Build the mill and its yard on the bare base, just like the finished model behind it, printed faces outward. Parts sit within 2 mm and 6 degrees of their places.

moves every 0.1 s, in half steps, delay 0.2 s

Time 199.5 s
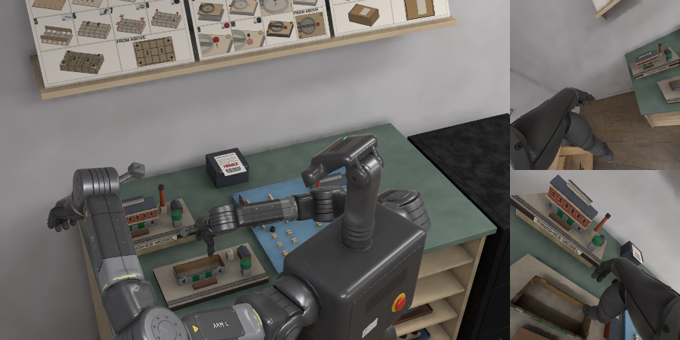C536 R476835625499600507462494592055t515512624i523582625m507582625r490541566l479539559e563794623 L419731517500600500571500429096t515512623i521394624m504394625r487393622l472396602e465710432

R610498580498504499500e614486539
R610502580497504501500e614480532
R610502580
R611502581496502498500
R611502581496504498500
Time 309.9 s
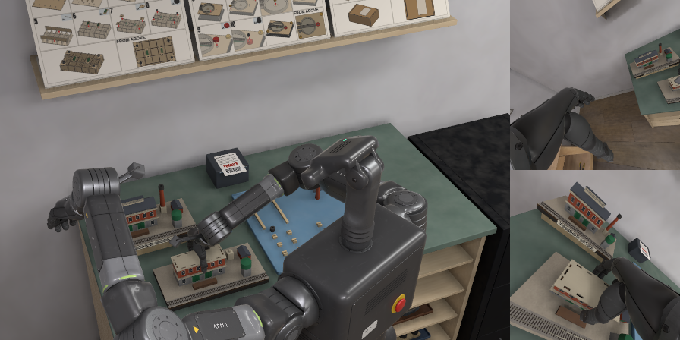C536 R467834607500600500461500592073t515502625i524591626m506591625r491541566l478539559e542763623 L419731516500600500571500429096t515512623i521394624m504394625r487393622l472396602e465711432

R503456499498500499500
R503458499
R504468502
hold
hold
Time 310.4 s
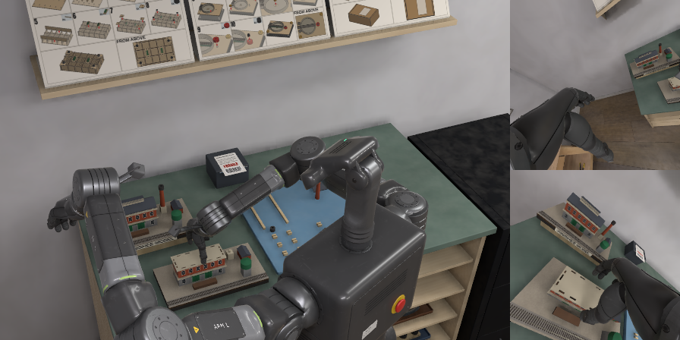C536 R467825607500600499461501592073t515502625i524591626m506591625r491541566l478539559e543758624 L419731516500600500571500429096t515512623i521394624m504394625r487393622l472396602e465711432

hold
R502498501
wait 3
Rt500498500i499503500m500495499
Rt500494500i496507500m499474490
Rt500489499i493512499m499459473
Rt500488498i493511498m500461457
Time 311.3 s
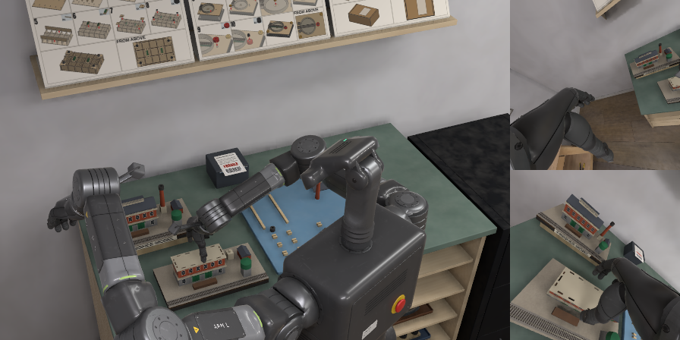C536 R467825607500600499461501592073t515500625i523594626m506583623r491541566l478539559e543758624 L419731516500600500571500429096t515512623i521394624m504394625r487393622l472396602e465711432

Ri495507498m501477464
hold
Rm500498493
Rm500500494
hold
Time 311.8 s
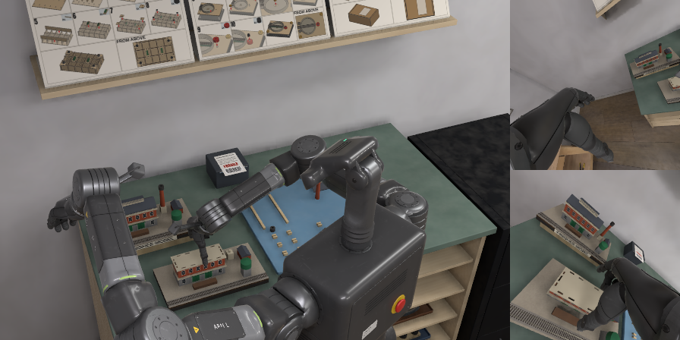C536 R467825607500600499461501592071t515489623i515605624m506543579r491541566l478539559e543758624 L419731516500600500571500429096t515512623i521394624m504394625r487393622l472396602e465711432

Rt501501501i500498501
R509500504t501512502i500488502
R522500509t500518502i499482502
R542502520t500515501i500486501
R559504529502500501500t500510500i500490500e545492532
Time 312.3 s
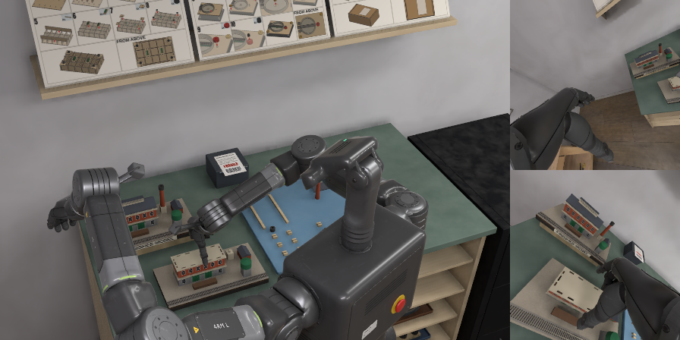C536 R468825608500600499461501592056t515498625i515594626m506544574r491541566l478539559e545758625 L419731516500600500571500429096t515512623i521394624m504394625r487393622l472396602e465711432

R581508540t500510500i500490500e567488543
R598508550t500513500i500490500
R611512555502500501500i500490500
R619510558t500509500i500488500e614498543
R621512559t500508500i500487500e618494534
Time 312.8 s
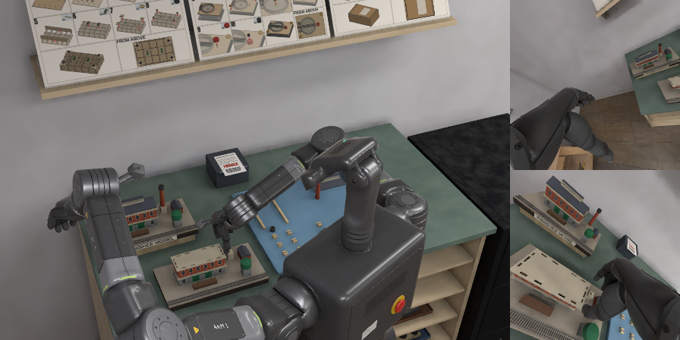C536 R488827619499600501461499592030t515516625i515578626m506544574r491541566l478539559e563757636 L419731516500600500571500429096t515512623i521394624m504394625r487393622l472396602e465711432

R618512560500502500500t500509500i500486500e624494525
R620514561502502501500t500511499i500493499e629494517
R621512559t500502499i500496499e634494506
R619510558t501511497i502487496m500500498r499500499l501500499e639498493
R620510561t500501500i500499500m501500500r499500500l501500500e640496480
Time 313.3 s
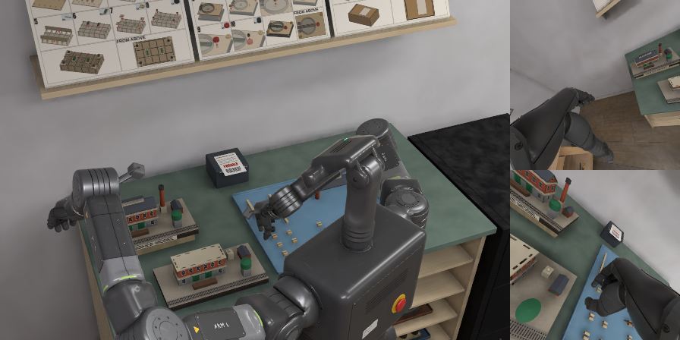C536 R518831634499600502462497592010t515529624i515563625m506544574r491541566l478539559e596755642 L419731516500600500571500429096t515512623i521394624m504394625r487393622l472396602e465711432

R618514560502500501500t500502501
R620514561t499498501i499505501m500500501l500500501
R613514556t500509497i501491497m500500499r500500499l500500499
R604512552503502499500t500502500i500501501m499500500r501500500l500500501
R586516544t501507498i501496499m500500499r500500499l500500499
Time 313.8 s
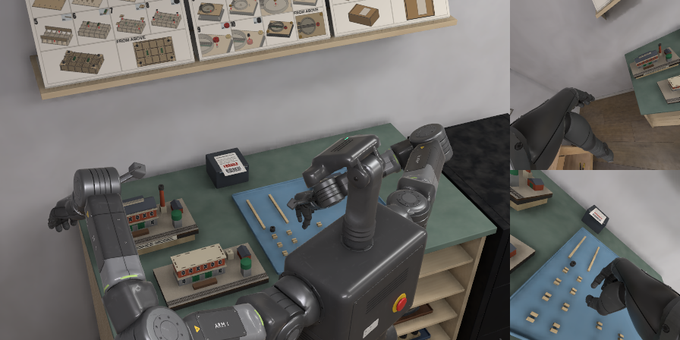C536 R548834649498600503462496592004t515532624i516559624m506544574r490540566l479539559e631755633 L419730516500600500571500429096t515512623i521394624m504394625r487393622l472396602e465711432

R568522535t501510497i501493497m500500497r500500497l500500498
R544526525t499497501i499503501m500500501r500500501l500500501
R521528513t499494502l500500501
R505522504m500500502r500500502
hold
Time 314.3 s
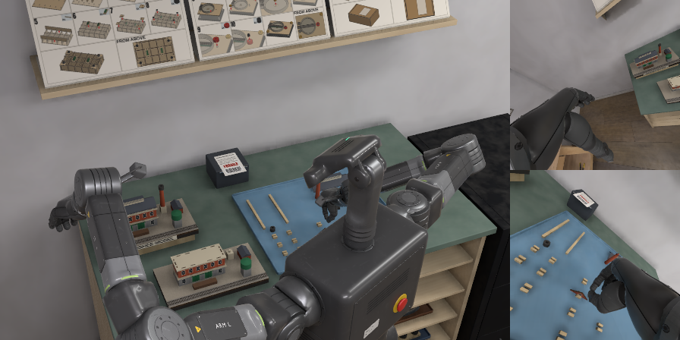C536 R564840657499600504462496593000t515536623i516558625m506544574r490540566l478539559e644756625 L420730516500600500571500429096t515512623i521394624m504394625r487393622l472396602e465711432

hold
Ri500501500
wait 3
R497500501
R495500502
hold
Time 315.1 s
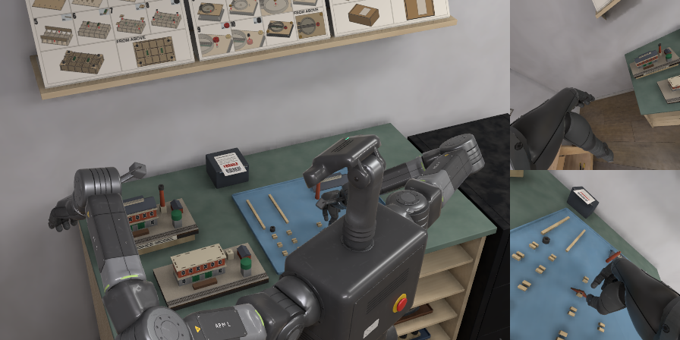C536 R564841657499600504463496593005t515532624i516561626m506544574r490540566l478539559e643756626 L420730516500600500571500429096t515512623i521394624m504394625r487393622l472396602e465710432

hold
R500498500
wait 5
R500514500
R500528500502498501500
R500536500
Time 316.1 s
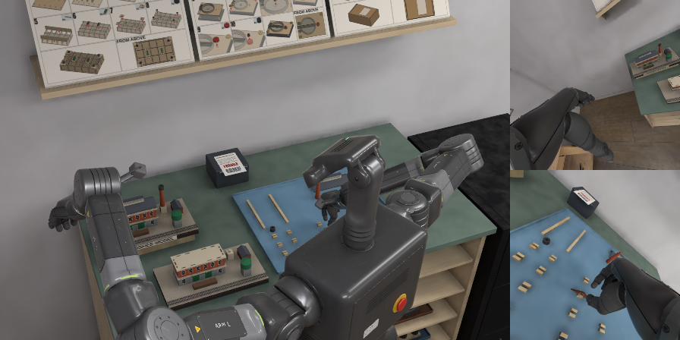C536 R563842657499600504463495593005t515532624i516561626m506544574r490540566l478539559e642756626 L420730516500600500571500429096t515512623i521394624m504394625r487393622l472396602e465710432

R499530502
R497522501
R500516500
R500508500
hold
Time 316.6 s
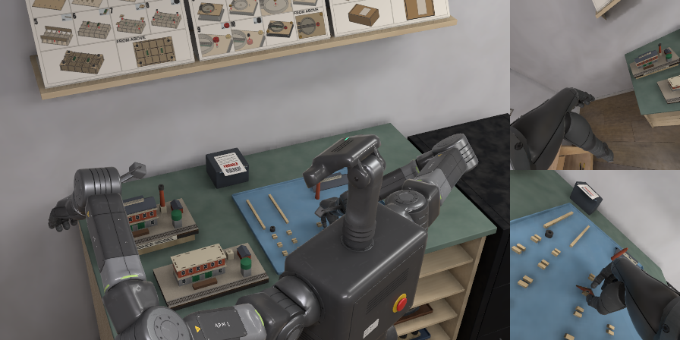C536 R563849657498600505462495592005t515532624i516561626m506544574r490540566l478539559e639758628 L419730516500600500571500429096t515512623i521394624m504394625r487393622l472396602e465710432

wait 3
Rt500503500i500497500
Rt500505500i500495500
Ri500494500
Rt500499500i501494500
Rt500502499i500497499
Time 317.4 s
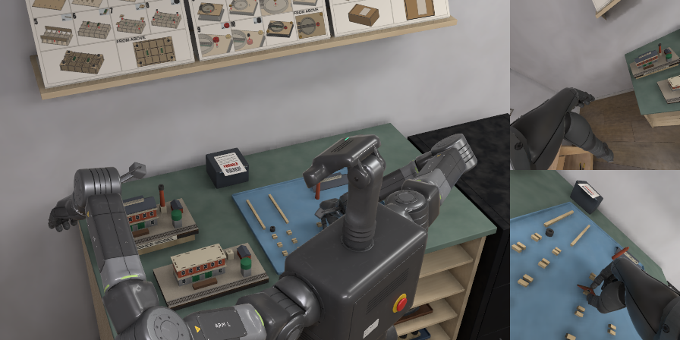C536 R563850657498600505462495592001t515535625i516557626m506544574r490540566l478539559e639758628 L420730516500600500571500429096t515512623i521394624m504394625r487393622l472396602e465710432

Rt501507498i501494498m500500499r500500499l501500499
Rt501509498i501493497m500500497r500500497l501500498
R500496500l501500497
R500490500t501507498i501494498m500500497r500500497
R499482502t500507498i501493498m500500497r500500497l500500498
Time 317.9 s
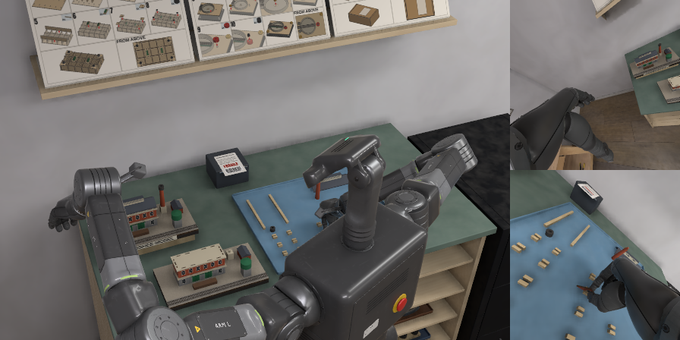C536 R563849657498600505462495592000t515538624i517553625m506544572r490540564l479539558e639758628 L420730516500600500571500429096t515512623i521394624m504394625r487393622l472396602e465710432

R497474501t501508497i502491497m500500497r500500497l500500498
R497468501t501510497i502490496m500500497r500500497l500500498
R500468500t501511496i502489495m500500497r500500497l501501498
R500480500m500500497l501501498
R500492500m500500497r500501498l500501498
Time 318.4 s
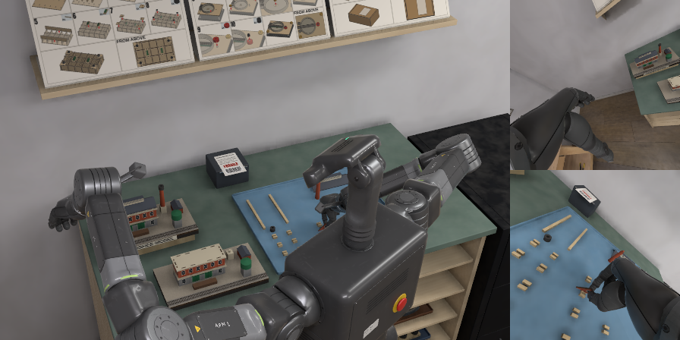C536 R563843657498600505462495592000t515539624i517552625m506544567r490540560l479540554e642757626 L419730516500600500571500429096t515512623i521394624m504394625r487393622l472396602e465710432

Ri502490496m500500497r500501498l500501498
hold
hold
Rm500501499r499501499l501499501
hold
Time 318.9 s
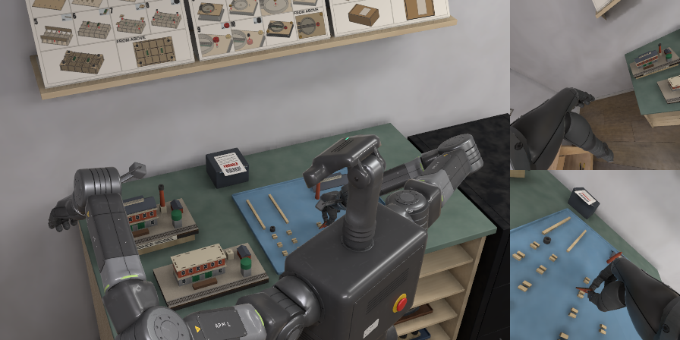C536 R563842657498600505462495592000t515540623i518552625m507544564r490541557l479541552e643756626 L419730516500600500571500429096t515512623i521394624m504394625r487393622l472396602e465710432

Rt502510497
Rl501499501
hold
hold
hold
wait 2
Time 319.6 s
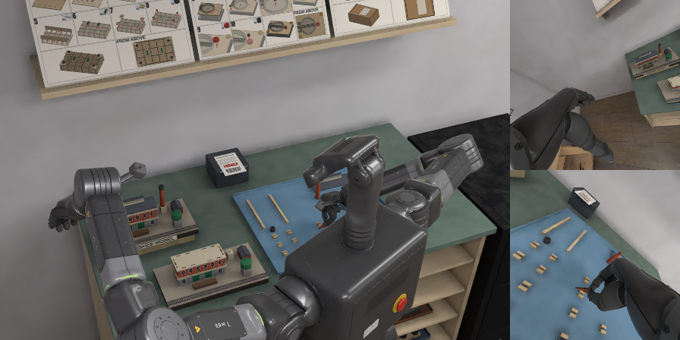C536 R563842657498600505462495592000t515539624i518552625m507545563r490542557l479539553e643756626 L420730516500600500571500429096t515512623i521394624m504394625r487393622l472396602e465710432

R487494495500494500500
R471490486500486500500
R448486474499476502500
R430482465499466502500
R409476453501456503500
R394470447502446501500e445496533
R384468441501442503500e430488538
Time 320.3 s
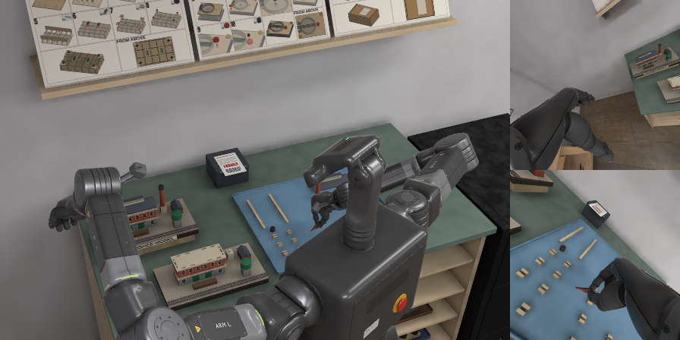C536 R552839651496600504445494583000t515539624i518552625m507545563r490542557l479539553e637757630 L420730516500600500571500429096t515512623i521394624m504394625r487393622l472396602e465710432

R380466439501440503500e419486538
R380466439499440502500
R378466439499440502500
R378466439498440504500
R382468440498440504500e384460519
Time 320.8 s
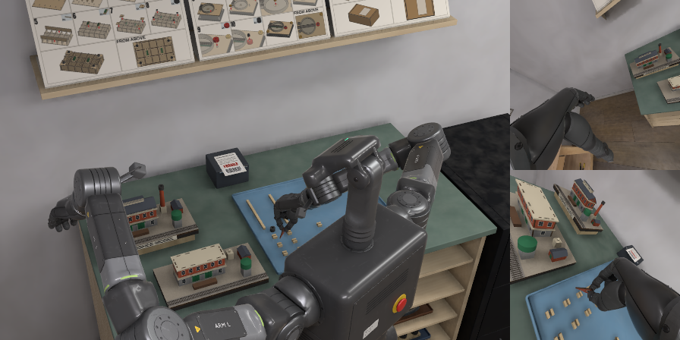C536 R522831636494600503411493545000t515539624i518552625m507545563r490542557l479539553e616753639 L419730516500600500571500429096t515512623i521394624m504394625r487393622l472396602e465711432

R386468442498442504500e379442510
R389468445500444504500e373444499
R405476452498452504500e395470493
R421486461498460504500e419500492
R449506472499472502500e450518494
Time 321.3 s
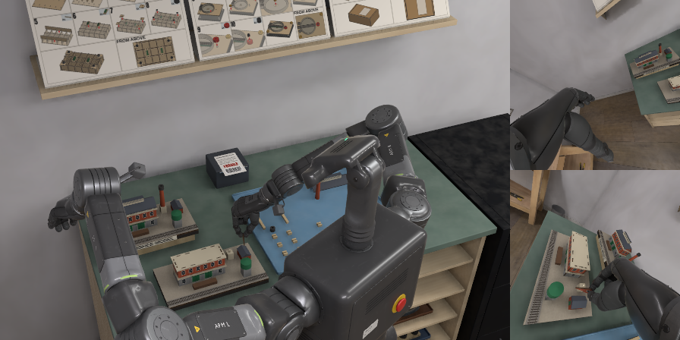C536 R492824621491600498400491496000t515540624i518552625m507545563r490542557l479539553e586742641 L419730516500600500571500429096t515512623i521394624m504394625r487393622l472396602e465710432

R470518483499482502500
R490522494
R498516499
R503510499
hold
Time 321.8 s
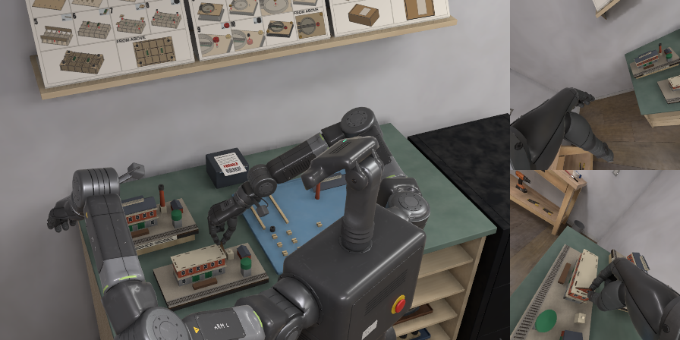C536 R482826615491599496403490478000t515539624i518552625m507545563r490542557l479539553e577747640 L419731516500600500571500429096t515512623i521394624m504394625r487393622l472396602e465711432

hold
hold
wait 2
R504498502
R506498500
R506498500
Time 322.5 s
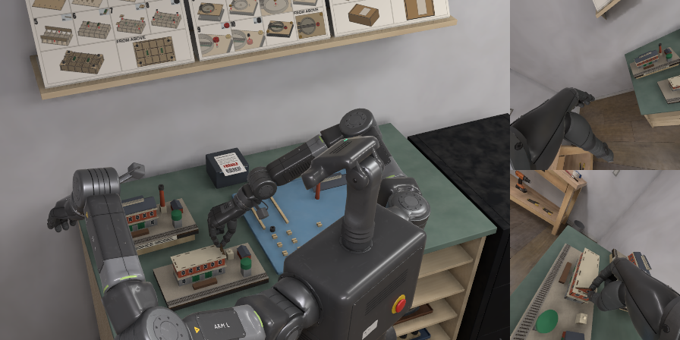C536 R482827615491599496403490478000t515539624i518552625m507545563r490542557l479539553e577747640 L419731516500600500571500429096t515512623i521394624m504394625r487393622l472396602e465711432

hold
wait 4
R502500501
R499502502499500497500
R498504504497500497500
R498504504
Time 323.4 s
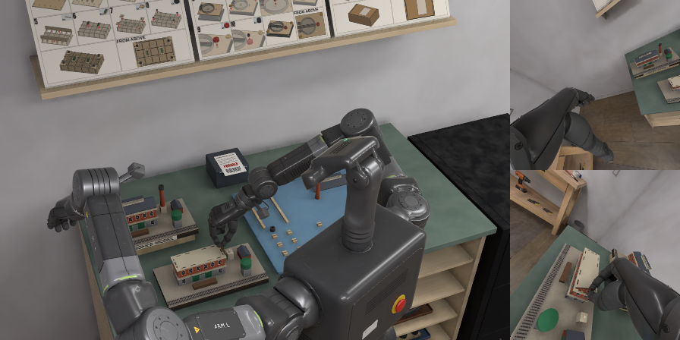C536 R482828615491599495403490478000t515539624i518552625m507545563r490542557l479539553e577747640 L419731516500600500571500429096t515512623i521394624m504394625r487393622l472396602e465711432

hold
R500502500
hold
R502502501
R504502502
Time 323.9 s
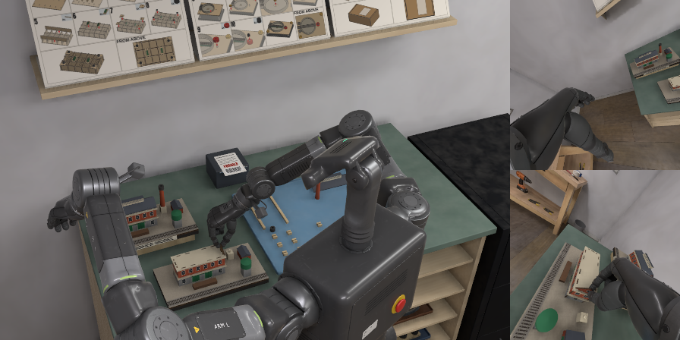C536 R481829616492600494403491478000t515539624i518552625m507545563r490542557l479539553e577748640 L419731516500600500571500429096t515512623i521394624m504394625r487393622l472396602e465711432

R504504502
hold
hold
hold
hold
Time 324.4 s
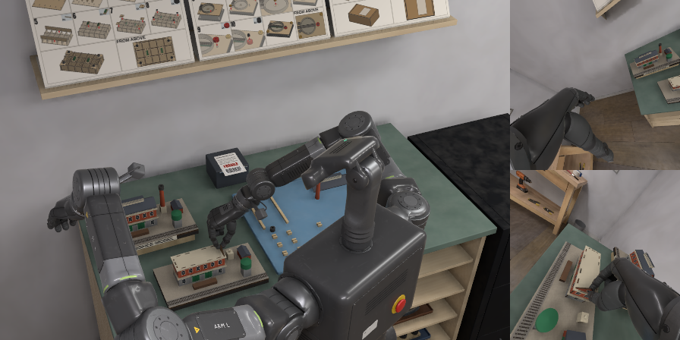C536 R482830616492600494403491479000t515540624i518552625m507545563r490542557l479539553e577749640 L419731516500600500571500429096t515512623i521394624m504394625r487393622l472396602e465711432

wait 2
Rt501505498i501495498l500499501
Rt500499500i500499500l500500501
Ri500501500l500501500
Rt500498500i500502500l501501500
Rt500498500i500502500l501500500
Rt500497500i499503500
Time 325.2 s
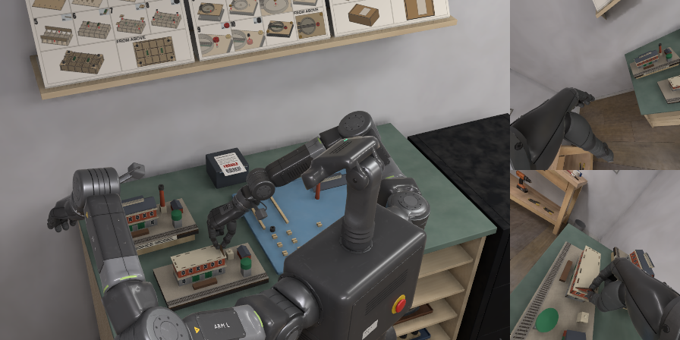C536 R482830616492600494403491479000t515538624i518554625m507545563r490542557l479540553e577749640 L419731516500600500571500429096t515512623i521394624m504394625r487393622l472396602e465711432

Rt500497500i499504500m500500501r500500501
Rt500497500i499505500m500499505r500499504l500500503
Ri499504500m500499507
Rt500498500m500499504r500497504l500499503
R503490499i499502500m500500502r500499505l501499503
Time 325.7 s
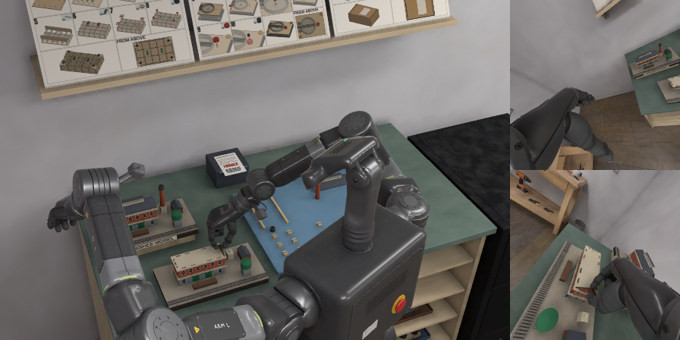C536 R482830616492600494403491479003t515534624i517560625m507544567r490541560l478539555e577749640 L419731516500600500571500429096t515512623i521394624m504394625r487393622l472396602e465711432

R503478499t500499501m500500502
R508460501500496500500r500501504
R519448506500490500500m500500502l500501501e531478504
R542452513500482500500m500500502e551496508
R568474519502470501500m500500502l500501501e572520510
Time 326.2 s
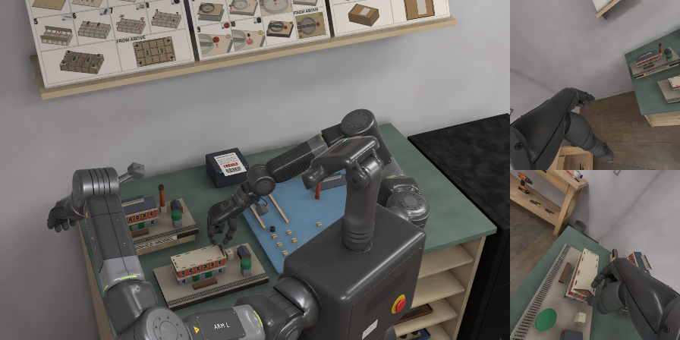C536 R483823616492600494403491476005t515532625i516562625m507544571r490540566l479538559e580746640 L419731516500600500571500429096t515512623i521394624m504394625r487393622l472396602e465711432

R596498525501458498500m500500502
R613512530501448498500m500500502
R622518534500442500500
R624520534500440500500
R628522536501438498500e562518491
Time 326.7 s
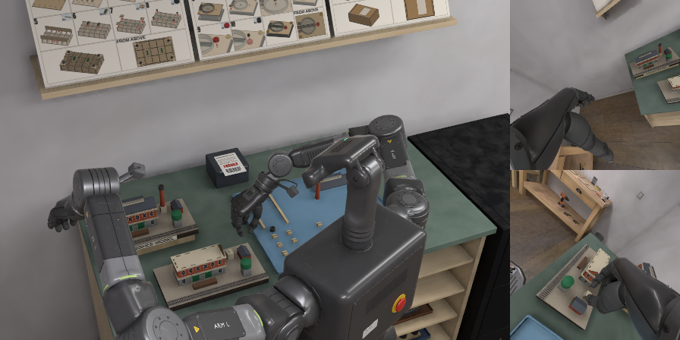C536 R506822622495600493419492442005t515532625i516562625m507544574r490540566l479539559e601755642 L419731517500600500571500429096t515512623i521394624m504394625r487393622l472396602e465711432

R627520533503438499500e554508490
R626520535503440499500e548506490
R626522535501440498500e541506489
R626522535501440498500e537502489
R626522535501438498500e532498490
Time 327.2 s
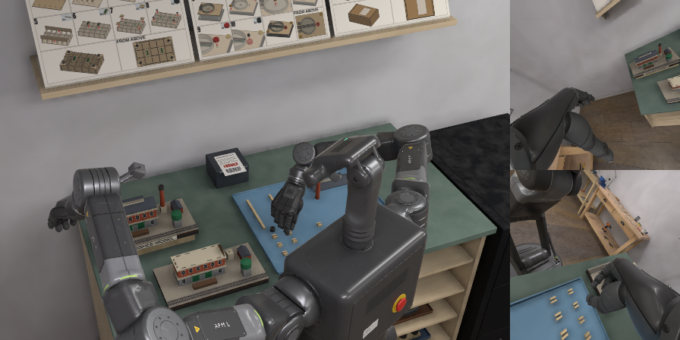C536 R538827631498600493459493409005t515532625i516562625m507544574r490540566l479539559e616758639 L419730516500600500571500429096t515512623i521394624m504394625r487393622l472396602e465710432

R626522535503440499500
R624522534503440499500
R621522531501442498500
R611520529501448498500
R595522527503456499500
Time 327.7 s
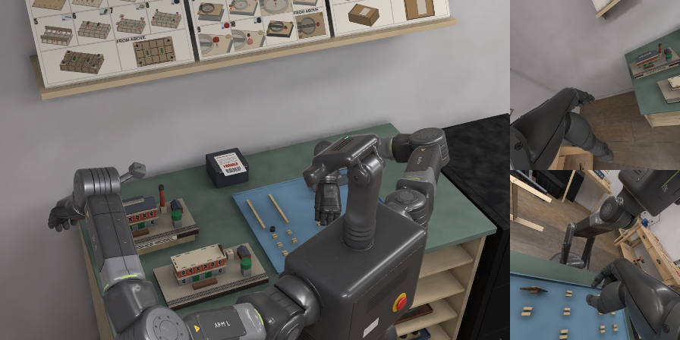C536 R569833639500600494510494401005t515532625i516562625m507544574r490540566l479539559e626758635 L419730516500600500571500429096t515512623i521394624m504394625r487393622l472396602e465710432

R575528523503464499500
R550532514502474496500
R525530508
R509522504501494498500
R502510501
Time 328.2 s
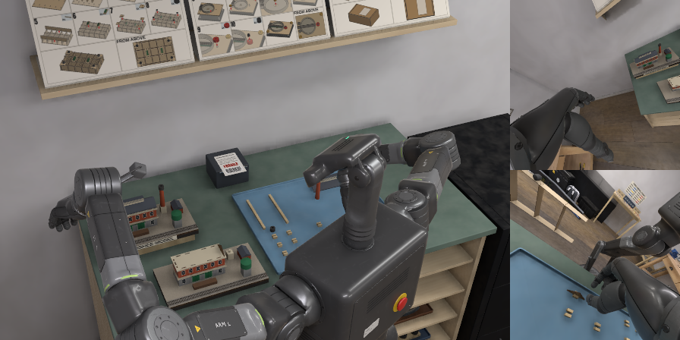C536 R586840644502600495537494407005t515532625i516562625m507544574r490540566l479539559e630759633 L420730516500600500571500429096t515512623i521394624m504394625r487393622l472396602e465710432

R500502500
hold
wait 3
R496498500
hold
hold
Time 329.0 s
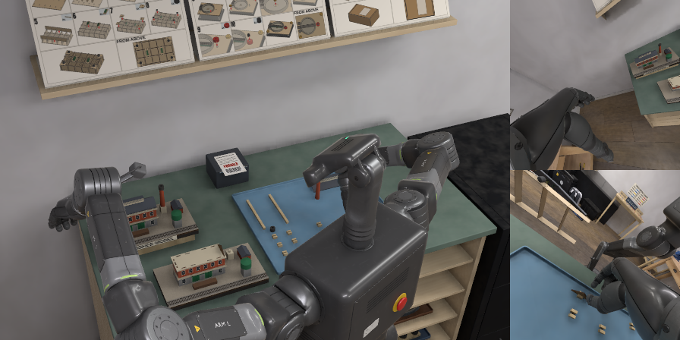C536 R587841644502600495537495407005t515532625i516562625m507544574r490540566l479539559e630760634 L419730516500600500571500429096t515512623i521394624m504394625r487393622l472396602e465710432

R498500499
hold
hold
hold
hold
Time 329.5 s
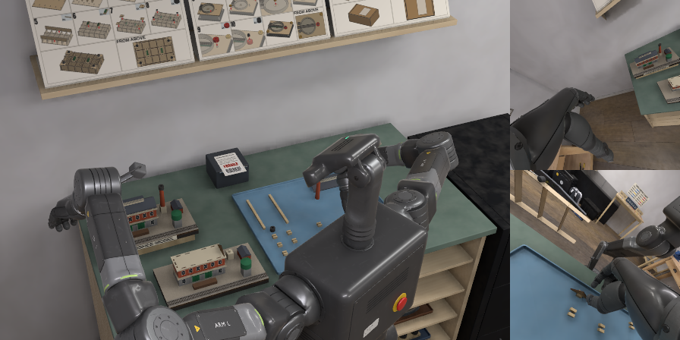C536 R586841644502600495537495407005t515532625i516562625m507544574r490540566l479539559e629760634 L419730516500600500571500429096t515512623i521394624m504394625r487393622l472396602e465710432

hold
R503512499
R503528499
R503534499e484506508
R500530500
R499522502
R500516500
hold
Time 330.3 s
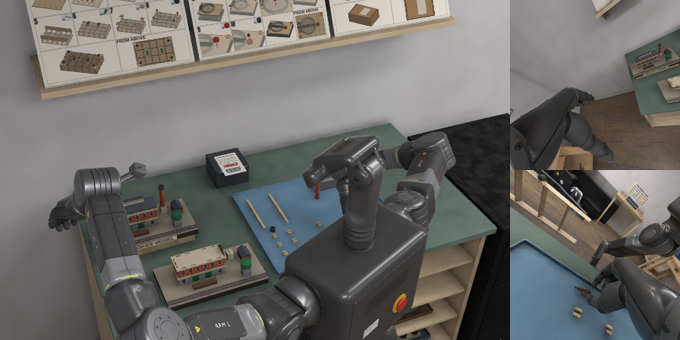C536 R586848644502600495537495407005t515532625i516562625m507544574r490540566l479539559e627761635 L419730517500600500571500429096t515512623i521394624m504394625r487393622l472396602e465711432

hold
hold
Rt500506500i500497501
hold
Rt500506499i500495500
Rt500500499i500493499
